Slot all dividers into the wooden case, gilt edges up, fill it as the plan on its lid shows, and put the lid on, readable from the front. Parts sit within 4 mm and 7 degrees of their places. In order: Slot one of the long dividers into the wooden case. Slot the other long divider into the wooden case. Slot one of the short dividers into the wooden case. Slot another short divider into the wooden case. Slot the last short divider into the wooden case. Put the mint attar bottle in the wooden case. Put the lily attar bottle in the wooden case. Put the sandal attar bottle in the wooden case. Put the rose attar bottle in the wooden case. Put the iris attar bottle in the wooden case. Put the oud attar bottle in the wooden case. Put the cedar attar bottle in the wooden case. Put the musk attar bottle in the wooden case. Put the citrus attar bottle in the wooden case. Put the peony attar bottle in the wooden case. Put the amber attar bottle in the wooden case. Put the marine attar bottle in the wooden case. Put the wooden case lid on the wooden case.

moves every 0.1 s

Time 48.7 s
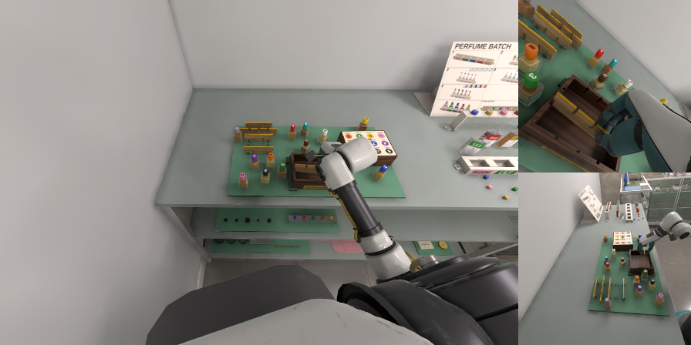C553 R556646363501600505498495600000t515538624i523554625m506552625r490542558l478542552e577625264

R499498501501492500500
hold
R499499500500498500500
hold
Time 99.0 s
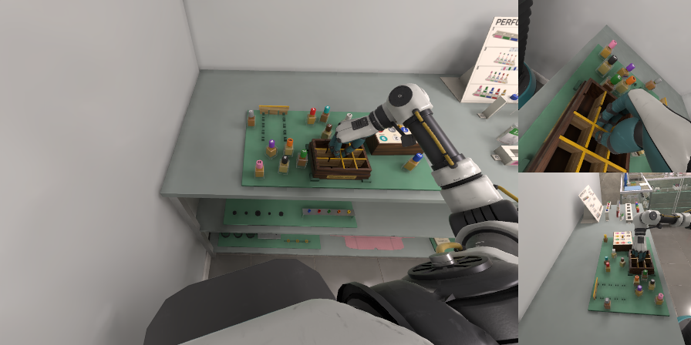C555 R567632359497600503400497506001t515539625i524554626m506554626r490542558l478541552e605594282

Rt501504499i500498500m500498499
Rt501500500i500499500m500499500
Rt500498500i500502500m500502500
Rt500496500i500505500m500504500
Rt500494499i500507499m500507499r500500502l500500502
R499498499m500505500r500500503l500500503
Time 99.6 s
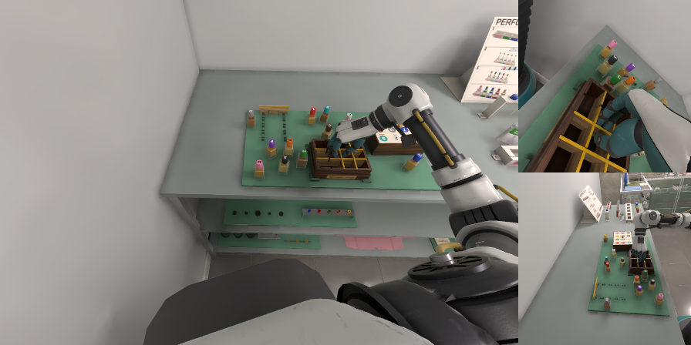C555 R567632359497600503400497506011t515534625i524559625m506560625r490542559l478541553e605594282

Rt500498500i500503500r500498506l500500503
Rl500500503
R499494499r500500502l501498503
R499486499m500499500r500500502l501498503
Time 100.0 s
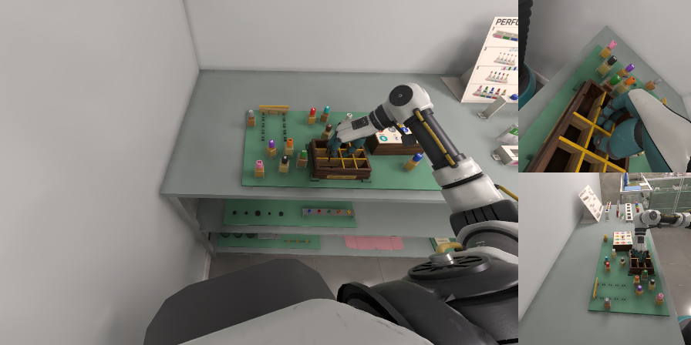C555 R567631359497600503400497506014t515532625i524561625m506561626r490541564l478540558e605593282

R498479500500504500500i500499500
R496477503500510500500
R492479508500516500500r500500501l500500501
R486481516499519500500
